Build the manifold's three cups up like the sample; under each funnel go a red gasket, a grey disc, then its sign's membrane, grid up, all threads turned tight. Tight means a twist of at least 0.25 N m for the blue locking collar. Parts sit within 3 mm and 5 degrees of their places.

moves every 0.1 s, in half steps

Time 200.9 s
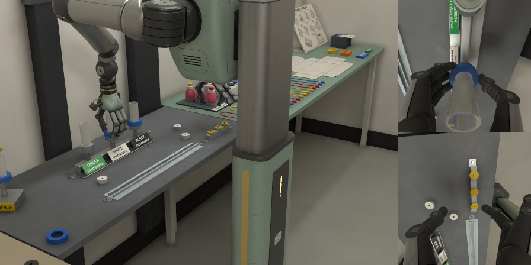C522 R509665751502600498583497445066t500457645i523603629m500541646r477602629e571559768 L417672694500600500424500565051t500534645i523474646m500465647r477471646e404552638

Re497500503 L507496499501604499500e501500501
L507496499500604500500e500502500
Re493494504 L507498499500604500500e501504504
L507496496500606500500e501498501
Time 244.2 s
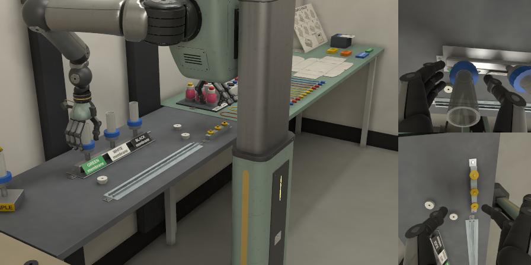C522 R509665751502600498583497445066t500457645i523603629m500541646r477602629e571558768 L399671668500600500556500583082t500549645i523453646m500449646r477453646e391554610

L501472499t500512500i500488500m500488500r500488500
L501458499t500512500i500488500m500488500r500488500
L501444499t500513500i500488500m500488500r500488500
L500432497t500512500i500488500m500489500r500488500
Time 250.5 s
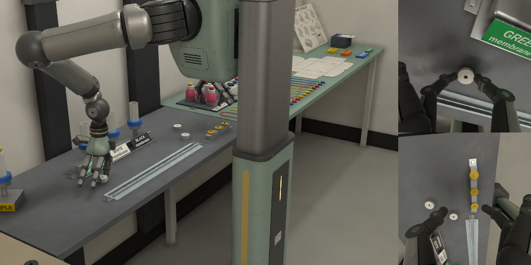C522 R509665751502600498583497445066t500457645i523603629m500541646r477602629e571558768 L416691641499600497532503595029t500526645i523397629m500479647r477397629e390573590

L505450511500474500500t500487495i500506505m500525490r500506505
L511436528500470500500t500479492i500506505m500534483
L519430543500470500500i500506505m500532484r500506505
L523430558500470500500t500478491i500506505m500532484r500506505
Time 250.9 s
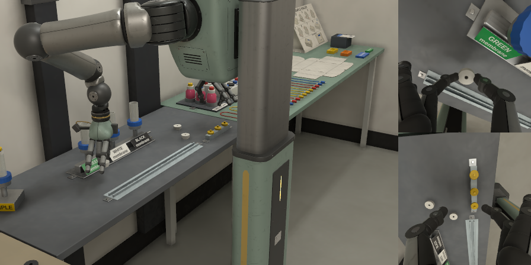C522 R509665751502600498583497445066t500457645i523603629m500541646r477602629e571558768 L418678647499600498511502599025t500526645i523403634m500483646r477403633e389568593

L527436566500470500500i500507505r500506505e503462567
L528438573500468500500i500507504r500507505e506456572
L528442575500468500500t500479492i500507504r500506504
L530446577500470500500i500507504
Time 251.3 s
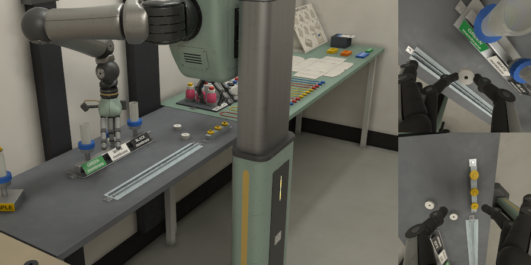C522 R509665751502600498583497445066t500457645i523603629m500541646r477602629e570558768 L424664663500600498487502599025t500525644i523412639m500482646r477410639e390560608

Re497500503 L530450577501470499500i500507504r500504502e521470574
Re496500501 L528452581501468499500i500507504r500504502e530454580
L527456583500470500500i500507503r500504502e535454580
L527458585500470500500r500505503e541454580
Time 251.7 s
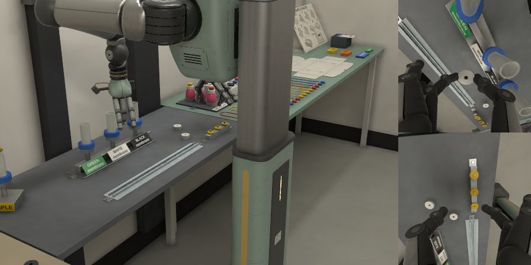C522 R509665751502600498583497445066t500457645i523603629m500541646r477602629e571558768 L430654681501600498464503593025t500525644i523419644m500482646r477415642e396552625

L527460585500470500500e543462573
L525462587503470500500e547476569
L524468585503470500500e551478565
L520470589503468500500e560474568
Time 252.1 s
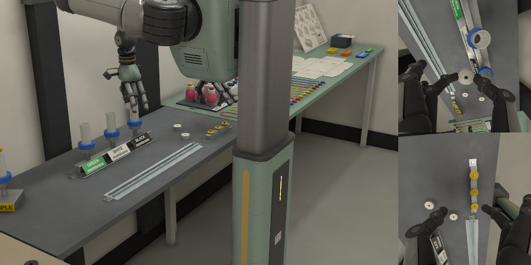C522 R509665751502600498583497445066t500457645i523603629m500541646r477602629e571558768 L436646701502600498444503583025t500525644i523422645m500482646r477419644e407545641

L514476587501468501500
L507488574500470500500
L500500558501470499500
L492506538503470500500
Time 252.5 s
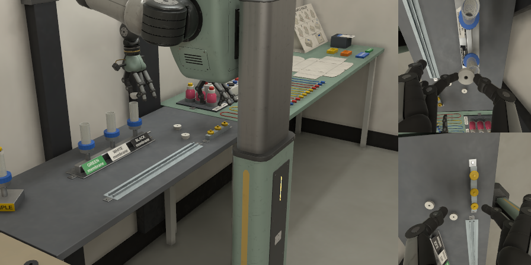C522 R510665751502600498583498445066t500457645i523603629m500541646r477602629e571558768 L438643718503600498425503566025t500525644i523422645m500482646r477419644e417545653

L488508520501472501500
L494504506501484501500
L499500499
hold
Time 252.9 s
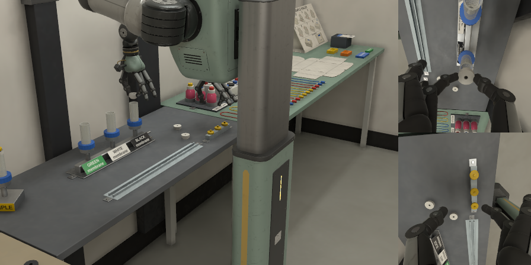C522 R509665751502600498583497445066t500457645i523603629m500541646r477602629e570558768 L436645721502600499417502556025t500525644i523422645m500482646r477419644e419547654

L501498496500500500500
L500500497
L500508497
L500518494
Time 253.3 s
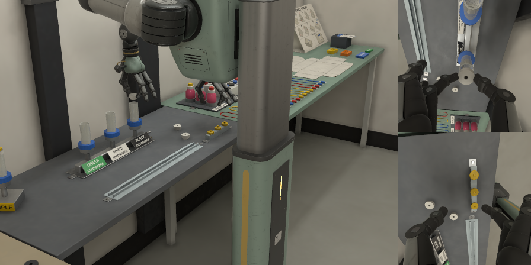C522 R509665751502600498583497445066t500457645i523603629m500541646r477602629e571558768 L436646721502600499417503556025t500525644i523422645m500482646r477419644e419548654

L500518494
L501514496
L501510496
L500510497
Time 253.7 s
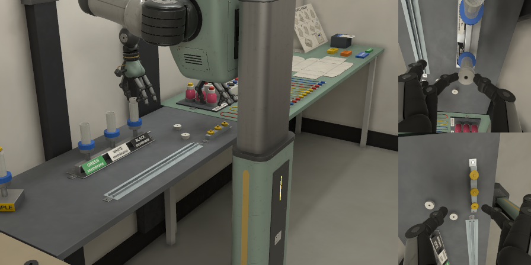C522 R509665751502600498583497445066t500457645i523603629m500541646r477602629e571558768 L436650721502600499417503556025t500525644i523422645m500482646r477419644e419550655

L500510497
L501508496
L501508496
hold
